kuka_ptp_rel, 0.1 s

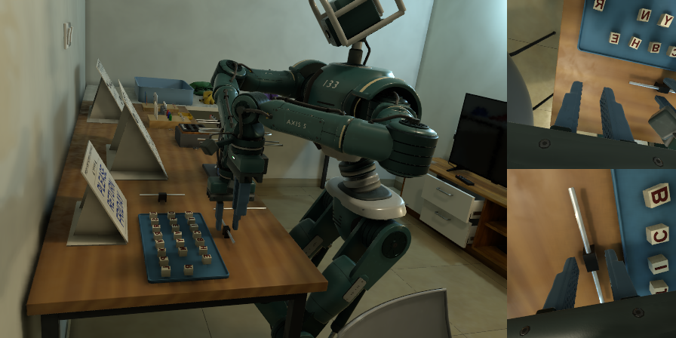R joints 96 -14 -117 76 103 -65 -3, 386 132 33, 1 -1 -100, 100 -1 1, 32. L joints 89 66 -85 114 91 -93 47, 412 295 153, 1 -1 -100, -2 -100 1, 23. Torso joints 351. Base. Camera 684 1125 509, -32 -90 -30, -95 30 11

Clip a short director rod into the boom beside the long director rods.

R: PTP_REL {A1 -0.27, A2 -0.10, A3 -0.15, A4 -0.16, A5 -0.16, A6 0.13, A7 0.01}
